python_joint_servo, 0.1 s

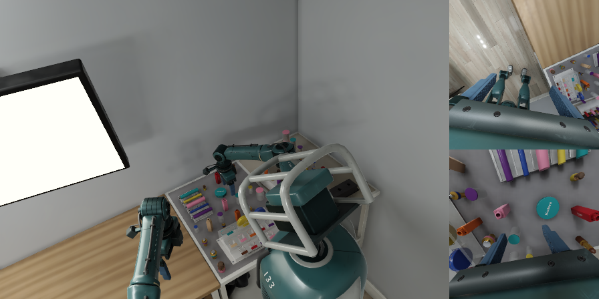R joints 42 75 -54 62 84 -76 -52, 392 -624 87, -3 -1 -100, 60 -80 -1, 73. L joints 109 7 -85 84 108 -99 80, 415 -38 386, 0 0 -100, 0 -100 0, 110. Torso joints 462. Base. Camera 40 519 1253, 23 -75 -62, -97 -19 -13
right.servo_j([0.736, 1.307, -0.944, 1.090, 1.464, -1.335, -0.913])
right.gripper.move(0.073)
left.servo_j([1.902, 0.128, -1.477, 1.475, 1.888, -1.731, 1.389])
left.gripper.move(0.110)
torso.move(0.462)
base.move(0.000, 0.000, 0.000)

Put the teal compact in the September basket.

right.servo_j([0.708, 1.226, -0.858, 0.851, 1.599, -1.192, -0.863])
